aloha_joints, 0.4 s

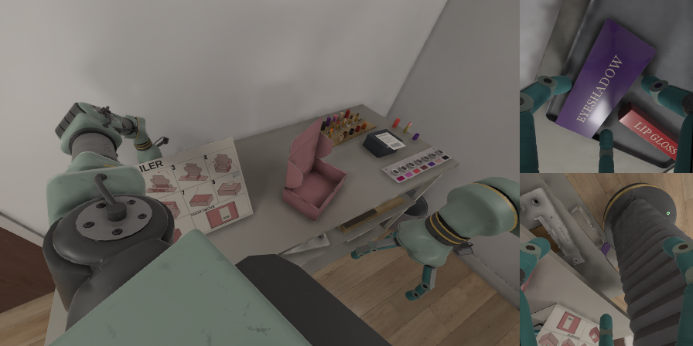R joints 104 24 -119 109 -89 67 49, 410 -55 174, -18 16 -97, -98 -12 17, 135, tips 0 -75 146, 66 38 147, -66 37 147. L joints 67 82 -123 42 -61 59 -120, 226 795 26, 1 5 -100, 64 -77 -3, 86, tips 0 51 147, 44 -26 146, -44 -25 146. Torso joints 433. Base. Head 42 47. Camera 84 57 668, 50 45 -74, 67 -74 0
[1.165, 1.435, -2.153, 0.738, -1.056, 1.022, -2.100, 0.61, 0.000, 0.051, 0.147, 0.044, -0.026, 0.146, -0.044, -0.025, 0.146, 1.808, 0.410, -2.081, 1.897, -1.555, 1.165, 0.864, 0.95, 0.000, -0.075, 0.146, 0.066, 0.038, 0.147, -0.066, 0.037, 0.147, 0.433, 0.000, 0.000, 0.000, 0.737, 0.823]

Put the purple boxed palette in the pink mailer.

[1.128, 1.418, -2.148, 0.717, -1.013, 1.009, -2.116, 0.52, 0.000, 0.043, 0.147, 0.043, -0.024, 0.146, -0.037, -0.021, 0.146, 1.809, 0.410, -2.081, 1.897, -1.555, 1.165, 0.864, 0.95, 0.000, -0.075, 0.146, 0.066, 0.038, 0.147, -0.066, 0.038, 0.147, 0.433, 0.000, 0.000, 0.000, 0.734, 0.824]
